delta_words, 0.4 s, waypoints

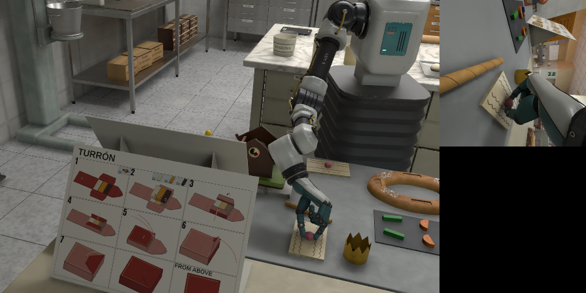R 267 707 905, -17 78 -59, 96 0 -28, 8, tips 15 29 124, 16 60 125, 6 44 70, -10 40 61, -21 39 55. Base. Camera 730, 2 46 89, 100 -5 0

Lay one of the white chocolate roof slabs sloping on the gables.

R up 11 tipaway 0 close 8t501516496i502485494m500500495r500500497l500501497 B500500500
